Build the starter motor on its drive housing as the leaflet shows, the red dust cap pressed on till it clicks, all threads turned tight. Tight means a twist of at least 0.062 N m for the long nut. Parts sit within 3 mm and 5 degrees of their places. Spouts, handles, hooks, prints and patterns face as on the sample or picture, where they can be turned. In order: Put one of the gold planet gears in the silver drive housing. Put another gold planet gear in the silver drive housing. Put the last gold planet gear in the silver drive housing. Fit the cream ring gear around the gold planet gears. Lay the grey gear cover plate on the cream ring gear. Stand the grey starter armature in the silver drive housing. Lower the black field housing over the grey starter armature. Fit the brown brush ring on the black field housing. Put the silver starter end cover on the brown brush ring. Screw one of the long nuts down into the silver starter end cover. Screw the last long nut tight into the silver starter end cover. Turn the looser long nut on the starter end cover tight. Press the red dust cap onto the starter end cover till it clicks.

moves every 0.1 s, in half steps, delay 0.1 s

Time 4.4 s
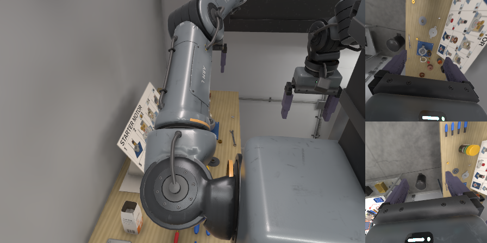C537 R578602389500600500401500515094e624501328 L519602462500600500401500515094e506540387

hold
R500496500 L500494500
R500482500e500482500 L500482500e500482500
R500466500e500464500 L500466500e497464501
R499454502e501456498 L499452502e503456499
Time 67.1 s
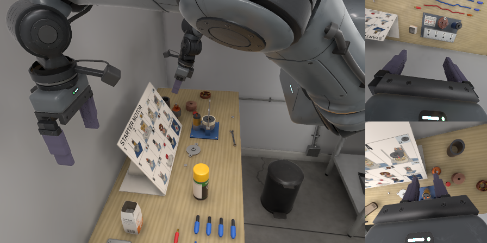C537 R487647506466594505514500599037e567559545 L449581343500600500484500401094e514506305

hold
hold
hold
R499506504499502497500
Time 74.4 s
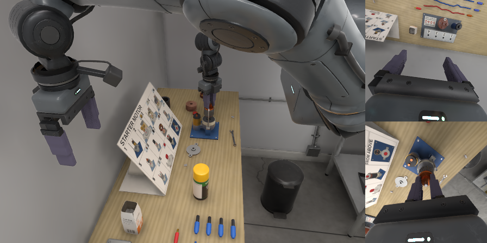C537 R525663494500600500580500559022e569565545 L449581343500600500484500401094e514506305

R500512500
R500508500
R500502500
hold
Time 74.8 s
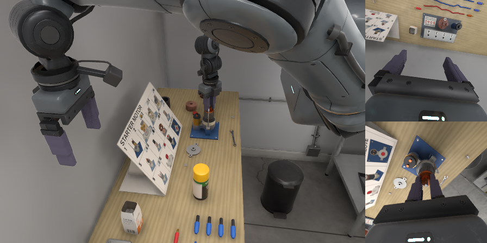C537 R525666494500600500580500560022e568566545 L449581343500600500484500401094e514506305

hold
R499502502500500500510
R499502502500500500507
hold
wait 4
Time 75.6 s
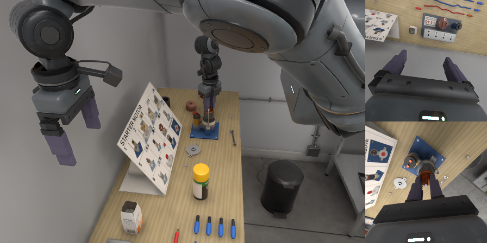C537 R525666494500600500580500560022e568566545 L449581343500600500484500401094e514506305

hold
hold
hold
hold
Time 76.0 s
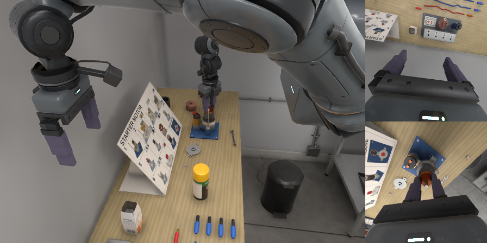C537 R525666495500600500580500560029e568566545 L449581343500600500484500401094e514506305

hold
R501490498
R500476500
R499460502
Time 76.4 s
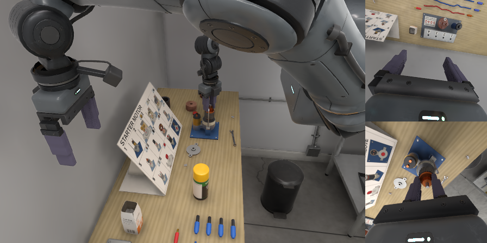C537 R525665494500600500580500560029e568565545 L449581343500600500484500401094e514506305

R499450502500502500540
R495452504498506499540
R487462513498512499540
R469482527500516500540
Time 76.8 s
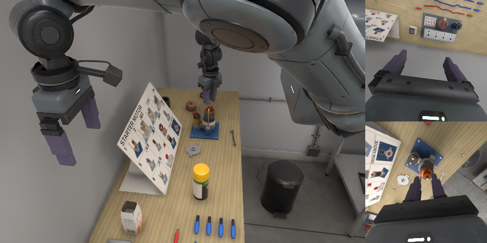C537 R525655495500600500582500558029e571562546 L449581343500600500484500401094e514506305

R453502540500518500535
R438514552500520500500e483496496
R429520561500524500500e476498493
R426522566500524500500e468502490
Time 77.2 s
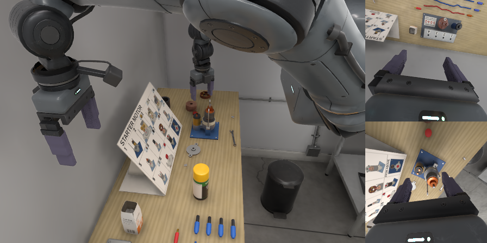C537 R515654503500600499589500546077e569561546 L449581343500600500484500401094e514506305

R426524566500524500500e465506488
R426522566502524501500e457506485
R426522566502524501500
R424522565502524501500
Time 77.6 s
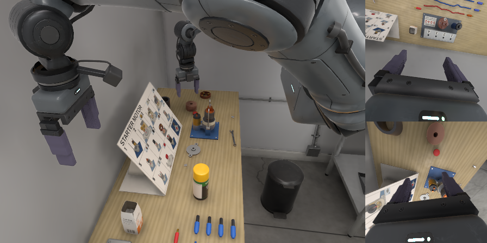C537 R499660518501600499596500529077e561562543 L449581343500600500484500401094e514506305

R424522565502524501500
R427522564502524501500
R427522564500526500500
R432530560500526500500
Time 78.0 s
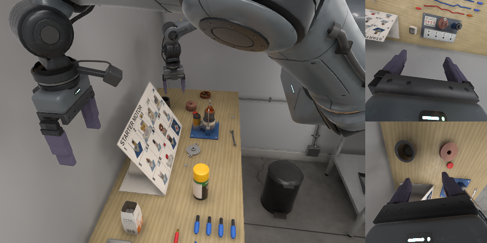C537 R483664533500600500599500511077e549565537 L449581343500600500484500401094e514506305

R439538553502524501500
R460548538502522501500
R475552522502518501500
R490542510502512501500
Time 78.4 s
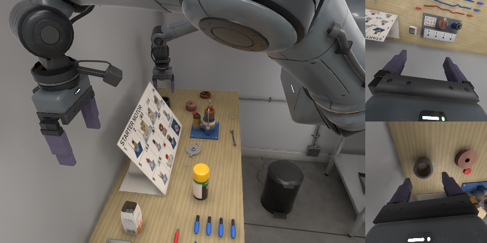C537 R470672544500600499600500492077e534572526 L449581343500600500484500401094e514506305

R496526502502508501500
R499512502
hold
hold
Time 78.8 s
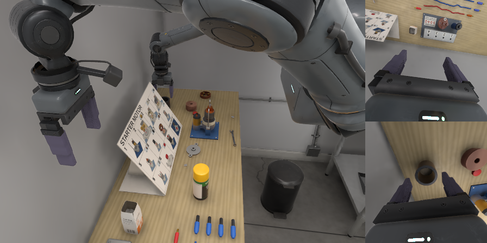C537 R469679545500600500599500485077e531577521 L449581343500600500484500401094e514506305

hold
R500510500
R500522500
R503534499
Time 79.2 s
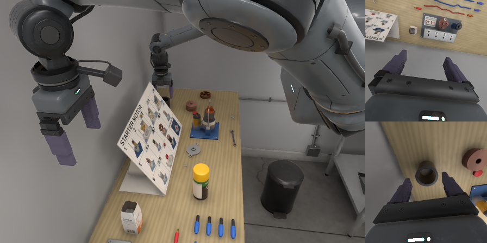C537 R469680546500600500599500485077e531578520 L449581343500600500484500401094e514506305

R501538498
R500530500
R500518500
R499508502
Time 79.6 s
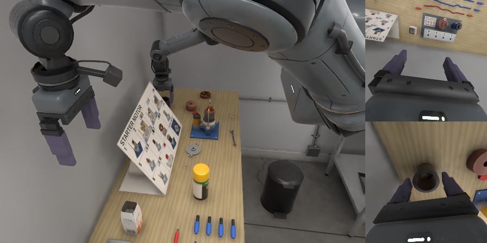C537 R469688545500600500599500485077e528584515 L449581343500600500484500401094e514506305

hold
R500500500
R500500500500500500460
R500500500500500500460
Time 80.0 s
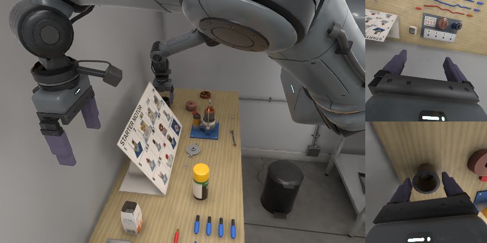C537 R469688545500600500599500485077e528584514 L449581343500600500484500401094e514506305

R500500500500500500460
hold
R500500500500500500460
R500500500500500500490
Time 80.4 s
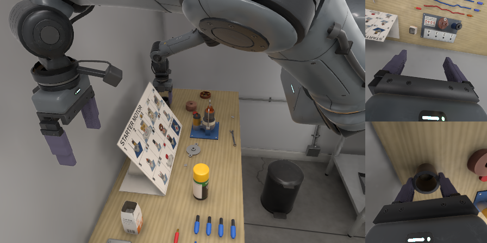C537 R469688545500600500599500485062e528584514 L449581343500600500484500401094e514506305

R500500500500500500490
R500500500500500500490
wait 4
R500488500
R500474500
R503448499500502500500
R510426490500504500500
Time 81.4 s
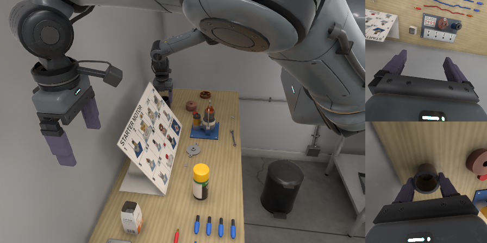C537 R469686545500600500599500485062e529582517 L450581343500600500484500401094e514506305

R529424476500508500500e560440575
R547432460497514501500e570450575
R563446446498520499500e574466562
R569452438500522500500e576476552
